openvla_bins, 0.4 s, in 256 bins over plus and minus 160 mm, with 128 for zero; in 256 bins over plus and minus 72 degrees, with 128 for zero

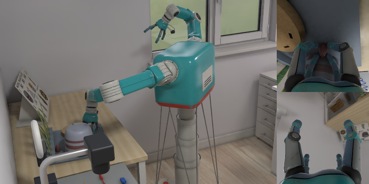R 105 -384 2372, -54 64 55, -82 -25 -52, 126, tips 0 -73 123, 72 0 123, 0 72 123, -72 0 123. L -268 231 1920, -11 98 17, 84 0 54, 37, tips 0 25 123, 25 0 123, 0 -25 123, -25 0 123. Base. Camera 920, -5 -93 -35

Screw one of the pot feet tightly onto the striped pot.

128 128 128 128 128 128 255 128 128 128 128 128 128 128 128 128 128 128 128 127 134 128 128 128 128 71 128 126 128 126 128 128 128 130 128 130 128 128 128 128 128
